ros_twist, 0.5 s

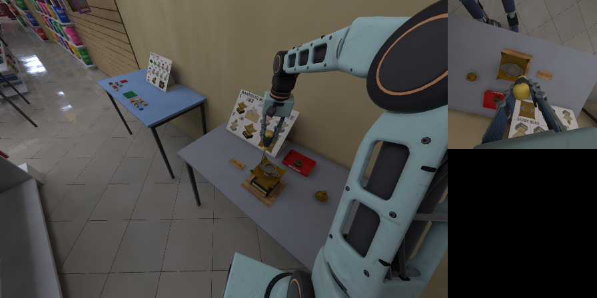R 517 152 317, 0 0 -100, -10 100 0, 31. Base. Camera -4 162 750, 66 23 -72, 34 -94 0

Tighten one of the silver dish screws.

twist: {linear: {x: -0.003, y: -0.001, z: -0.001}, angular: {x: 0.00, y: 0.01, z: 2.21}}
gripper: {position: 0.021}
cmd_vel: {linear: {x: 0.000, y: 0.000}, angular: {z: 0.000}}
